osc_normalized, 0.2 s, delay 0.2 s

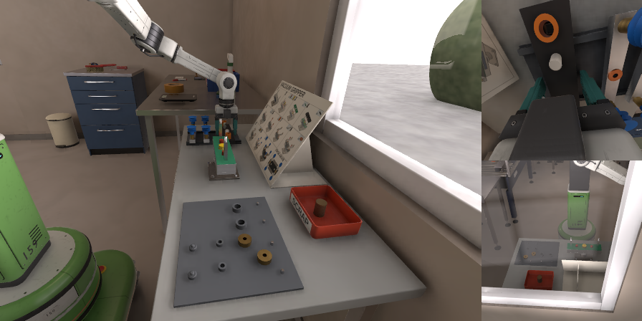R 673 348 31, -1 0 -100, -100 1 1, 70. Base. Camera 564 -649 395, 16 88 -45, 99 -16 3

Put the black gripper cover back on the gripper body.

[0.000, 0.000, 0.000, 0.000, 0.000, 0.000, 0.34, 0.000, 0.000, 0.000]
